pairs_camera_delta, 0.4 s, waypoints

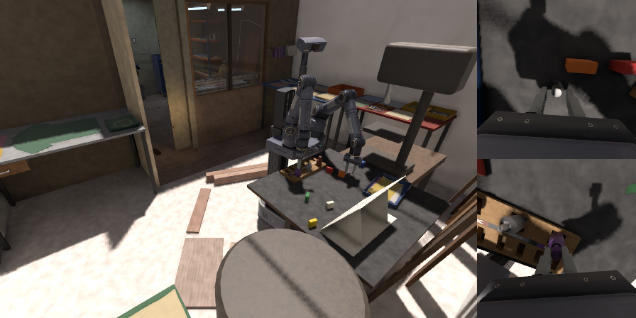R 405 41 1603, 0 86 52, -42 47 -78, 19. L 776 84 1674, 0 86 51, -78 -31 54, 36. Base. Camera 1759, 0 -86 -51

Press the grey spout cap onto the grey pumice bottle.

R: position x=+0 y=+7 z=+4 grip=-19 | L: position x=+0 y=+10 z=+7 | base forward=+0 left=+0 turn_left=+0.0
